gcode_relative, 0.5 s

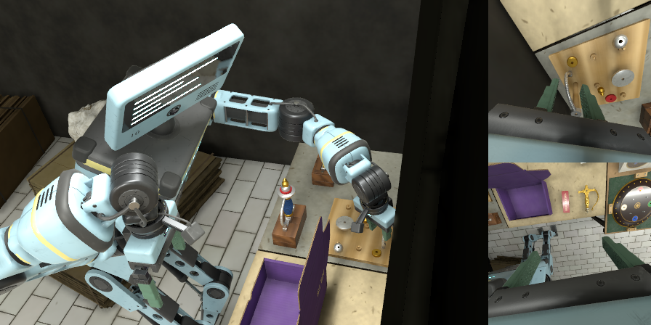R 288 -422 489, 0 0 -100, 0 -100 0, 110. L 637 43 108, 13 17 -98, -76 64 1, 39. Base. Camera 634 -895 1187, -26 71 -65, 96 23 -13

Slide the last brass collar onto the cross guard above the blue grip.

T2 G91 G1 X0.3 Y-0.6 Z-50.9
